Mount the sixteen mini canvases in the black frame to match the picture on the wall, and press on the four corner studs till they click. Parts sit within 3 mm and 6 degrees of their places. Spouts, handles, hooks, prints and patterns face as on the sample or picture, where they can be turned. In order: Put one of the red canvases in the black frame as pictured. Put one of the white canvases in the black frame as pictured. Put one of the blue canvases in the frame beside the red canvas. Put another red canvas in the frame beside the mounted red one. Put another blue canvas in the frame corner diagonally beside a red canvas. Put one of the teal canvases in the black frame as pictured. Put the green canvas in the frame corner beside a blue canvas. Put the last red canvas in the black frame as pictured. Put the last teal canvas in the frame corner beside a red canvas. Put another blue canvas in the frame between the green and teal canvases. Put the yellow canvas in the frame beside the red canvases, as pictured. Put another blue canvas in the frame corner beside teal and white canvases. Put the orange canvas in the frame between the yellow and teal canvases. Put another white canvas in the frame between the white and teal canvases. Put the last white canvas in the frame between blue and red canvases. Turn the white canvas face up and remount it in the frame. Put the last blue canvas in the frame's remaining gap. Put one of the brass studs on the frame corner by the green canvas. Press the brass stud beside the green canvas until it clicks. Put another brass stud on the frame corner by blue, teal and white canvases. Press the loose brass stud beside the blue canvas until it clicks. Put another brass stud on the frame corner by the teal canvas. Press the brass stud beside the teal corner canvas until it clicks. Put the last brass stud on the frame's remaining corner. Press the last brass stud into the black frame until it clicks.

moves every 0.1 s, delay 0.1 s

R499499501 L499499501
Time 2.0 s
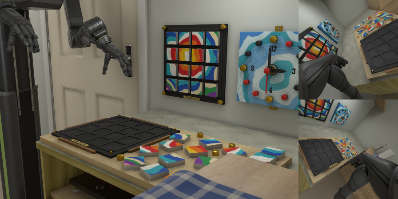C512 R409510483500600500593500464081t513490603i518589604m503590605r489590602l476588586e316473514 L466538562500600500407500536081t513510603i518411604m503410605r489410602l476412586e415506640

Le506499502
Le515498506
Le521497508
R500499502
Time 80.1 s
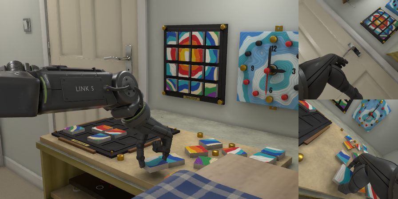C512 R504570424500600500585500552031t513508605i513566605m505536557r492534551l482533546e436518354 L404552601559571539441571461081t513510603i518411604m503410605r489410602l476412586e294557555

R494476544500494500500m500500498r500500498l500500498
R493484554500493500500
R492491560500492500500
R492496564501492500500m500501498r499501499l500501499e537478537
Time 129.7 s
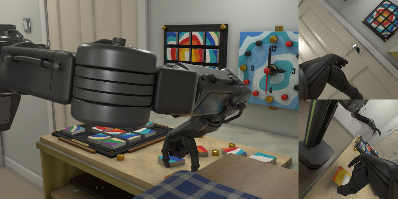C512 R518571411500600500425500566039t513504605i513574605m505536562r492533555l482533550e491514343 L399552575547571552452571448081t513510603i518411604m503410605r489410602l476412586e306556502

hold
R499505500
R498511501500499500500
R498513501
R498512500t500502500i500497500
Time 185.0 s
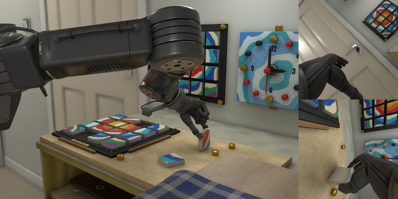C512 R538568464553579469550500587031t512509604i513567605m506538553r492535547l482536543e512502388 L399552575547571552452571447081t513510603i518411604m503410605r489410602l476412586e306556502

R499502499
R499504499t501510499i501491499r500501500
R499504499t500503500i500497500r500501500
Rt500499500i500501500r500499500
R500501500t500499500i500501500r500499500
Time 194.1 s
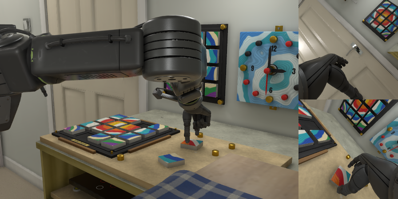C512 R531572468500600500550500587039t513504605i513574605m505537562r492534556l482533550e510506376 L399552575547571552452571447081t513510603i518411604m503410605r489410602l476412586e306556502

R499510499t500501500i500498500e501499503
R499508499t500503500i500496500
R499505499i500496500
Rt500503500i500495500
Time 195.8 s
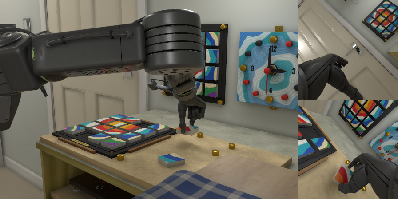C512 R526564474500600500552500586031t513509605i512566605m505537555r492534551l482533545e511502381 L399552575547571553452571448081t513510603i518411604m503410605r489410602l476412586e306556502

R460492547500508500500e505486553
R458496550500508500500m500501498r500501498l500501499e502486561
R456498551500507500500
R456499551500507500500
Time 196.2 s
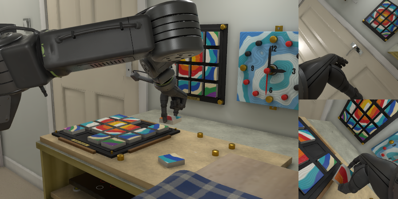C512 R513562489500600499559501581031t513509605i512566605m505538553r492534548l482534543e512498398 L399552575547571552452571447081t513510603i518411604m503410605r489410602l476412586e306556502

R457500550501507500500
R460504546501507500500e488499562
R465509540501506500500t500513498r499501499l500501499e487502555
R473515530501505500500
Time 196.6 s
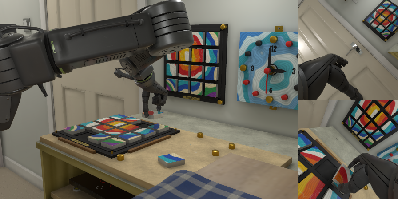C512 R501563505500600499565501576031t513509605i512566605m505538553r492535548l482534543e509497418 L399552575547571552453571447081t513510603i518411604m503410605r489410602l476412586e306556502

R481519521
R489516511501502500500
R494509505
hold
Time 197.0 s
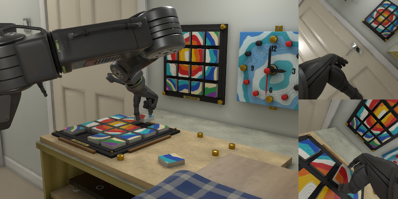C512 R496568510500600500567500574031t512509604i512566605m505538553r491535547l482535542e507500425 L399552575547571552453571447081t513510603i518411604m503410605r489410602l476412586e306556502

hold
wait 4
R501500498
hold
hold
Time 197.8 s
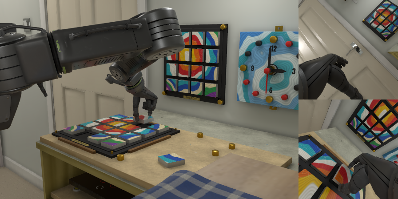C512 R496569510500600500567500574031t512509604i512566605m505538553r491535547l482535542e507500426 L399552575547571552453571447081t513510603i518411604m503410605r489410602l476412586e306556502

hold
R500499499
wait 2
R500506499
R500512500
R500515500
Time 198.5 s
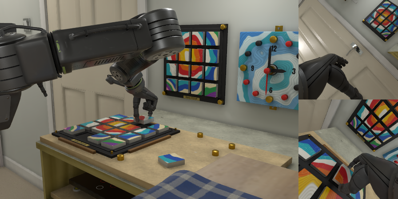C512 R496570511500600500567500574031t512509604i512566605m505538553r491535547l482535542e507501426 L399552575547571552453571447081t513510603i518411604m503410605r489410602l476412586e306556502

R500512499t500509500i501490499r500501500
Rt500503500i500497500
R500503498t500499500i500501500r500499500
Rt500499500i500501500r500499500
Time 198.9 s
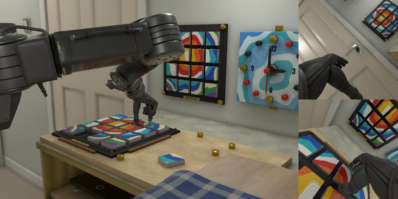C512 R496573511500600500567500574033t512508604i512567605m505538553r491536547l482535542e507503426 L399552575547571552453571447081t513510603i518411604m503410605r489410602l476412586e306556502

Rt500498500i500502500
Rt500498500i500502500
Rt500498500i500502500
Ri500502500
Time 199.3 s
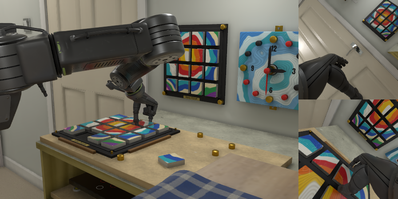C512 R496574511500600500567500574036t512506604i512571605m505538553r491535547l482535542e507503426 L399552575547571552453571447081t513510603i518411604m503410605r489410602l476412586e306556502

hold
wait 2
R499487499t500498500
R500476497e499485496
R502471490500502500500
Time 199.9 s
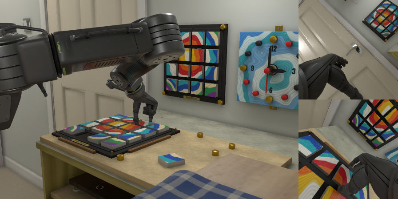C512 R496572511500600500567500574037t512505604i512571605m505538553r491535547l482535542e507503426 L399552575547571552453571447081t513510603i518411604m503410605r489410602l476412586e306556502

R505475479500503500500t500498500i500503500m500499503r500500503l500498502
R509482464500505500500t500499500m500498506r500499503l500498504
R513487450500507500500m500498506r500499506l500499503
R515492439500509500500t500501500m500500505l501500505e511495447
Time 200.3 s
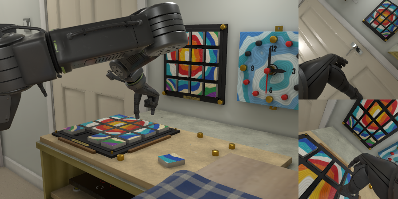C512 R498564502500600500571500571039t512503604i512574605m505536558r491534551l481533546e509497417 L399552575547571552453571447081t513510603i518411604m503410605r489410602l476412586e305556502

R517496431499510500500m500501504e510498438
R518499427499510500500r500500502e506502435
R518500426499510500500r500500502
R518500425499510500500m500500501l500500501
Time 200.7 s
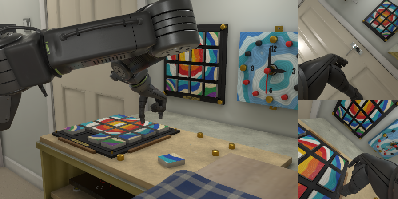C512 R504563480500600501578499563039t512504604i512574605m505537562r491534555l482533549e512497396 L399552575547571552453571448081t513510603i518411604m503410605r489410602l476412586e306556502

R518500425499511500500
R518500425499511500500
R517501426499511500500
R516505432500510500500
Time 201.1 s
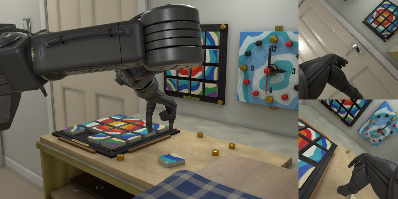C512 R510563457500600500585500553039t512504604i512574605m505537563r491534556l482533550e509504371 L399552575547571552452571448081t513510603i518411604m503410605r489410602l476412586e306556502

R514511440499508500500
R510518454499506500500
R507522467499505500500
R504518480
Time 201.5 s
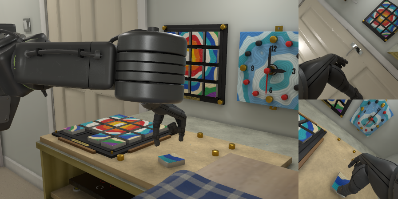C512 R514568441500600500588500547039t512504604i512574605m505537563r491534556l482533550e501512355 L399552575547571552452571448081t513510603i518411604m503410605r489410602l476412586e306556502

hold
hold
hold
hold
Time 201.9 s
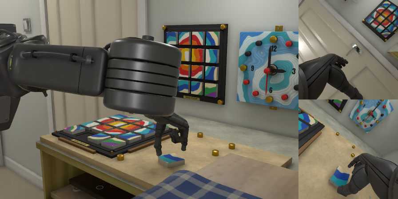C512 R515570438500600500589500545039t512504604i512574605m505537563r491534556l482533550e500513352 L399552575547571552452571448081t513510603i518411604m503410605r489410602l476412586e306556502

hold
hold
R499500500
R499500501
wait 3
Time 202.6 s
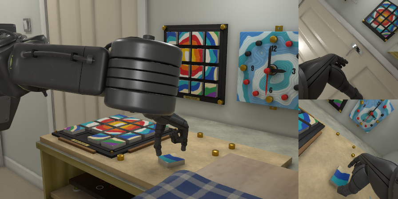C512 R515570439500600500589500545039t512504604i512574605m505537563r491534556l482533550e500513353 L399552575547571552452571447081t513510603i518411604m503410605r489410602l476412586e306556502

R499506500
R499512500
R499514500
R499512500t500503500i500498500
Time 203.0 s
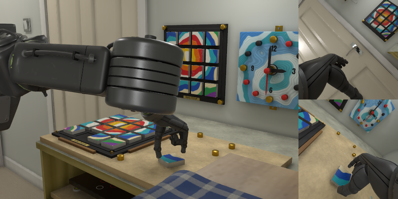C512 R515573439500600500589500545039t512504604i512574605m505537563r491534556l482533550e500513353 L399552575547571552452571447081t513510603i518411604m503410605r489410602l476412586e306556502

R500508500t500505500i500495500
R500506500
Rt500504500i500495500
Rt500504500i500495500
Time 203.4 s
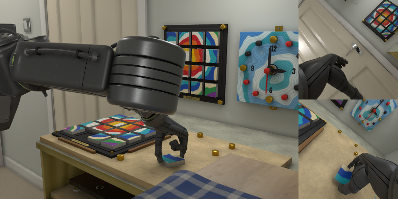C512 R515576439500600500589500545032t512508604i512569605m505537563r491534556l482533550e501513355 L399552575547571552452571448081t513510603i518411604m503410605r489410602l476412586e306556502

R499500499t501500500i500499500
Rt501505500i501495500m500500499r500500499
Rt501510499i501491499m500500497r500500497l500500498
Rt500512499i501488499
R499498499m500500497l501500498
R499490499t500513499i501486498m500500497r500500498l501501498
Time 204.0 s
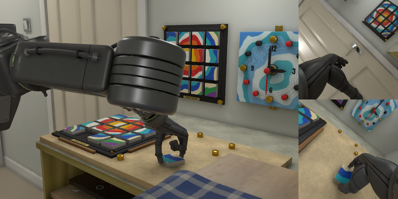C512 R515576439500600500589500545030t513510604i512568605m505537560r491534553l482533548e501513354 L399552575547571552452571448081t513510603i518411604m503410605r489410602l476412586e306556502

R499480500500498500500r500500498
R496471502500493500500t501513499m500500497r500500498l500500498
R492467505500487500500r500500498l500500498
R485469510500478500500
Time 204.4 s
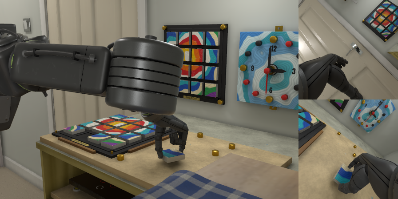C512 R514570439500600500587500549030t512509604i512567605m505537556r492534551l482534546e499513352 L399552575547571552452571448081t513510603i518411604m503410605r489410602l476412586e306556502

R480475514500469500500m500500498r500501498l500500498
R475484518500461500500
R472492520501456500500
R470497521501453500500m500501498r500501498l500501499
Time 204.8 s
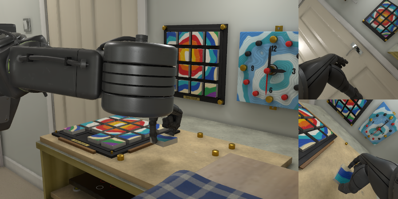C512 R508563444500600499566501575030t512509605i512567605m505537554r492535549l482534544e498513351 L399552575547571552452571447081t513510603i518411604m503410605r489410602l476412586e306556502

R469499522501452501500
R469499522501452501500
R469499522501452501500
R469499522501452500500
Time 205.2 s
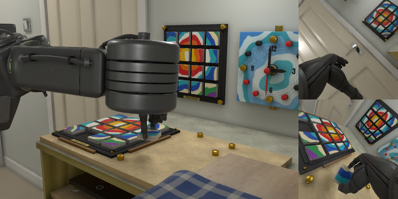C512 R498562451500600499520501598031t512509605i512567605m505538552r492535547l482535543e501511355 L399552575547571552452571447081t513510603i518411604m503410605r489410602l476412586e306556502

R469499522501452500500e517485532
R469499523501451501500e520485538
R469499522501451501500e519483544
R469500522501452501500e519486548
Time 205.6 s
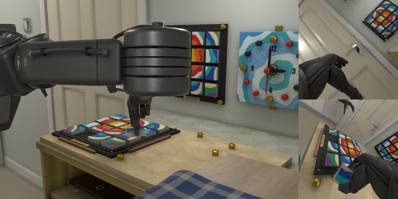C512 R489562458501600499468501595031t512509605i512567605m505538552r492535547l482535543e507507366 L399552575547571552452571448081t513510603i518411604m503410605r489410602l476412586e306556502

R469500522501452501500
R469500522501452501500
R469500522501451501500
R469499522501451501500
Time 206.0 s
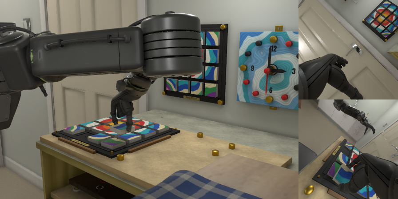C512 R479562465500600499425501566031t512509605i512567605m505538552r492535547l482535543e512504383 L399552575547571553452571448081t513510603i518411604m503410605r489410602l476412586e306556502

R468499522501452500500e505499566
R468499522501452500500e500500570
R468499522500452500500e496499569
R469499522500452501500e491501570
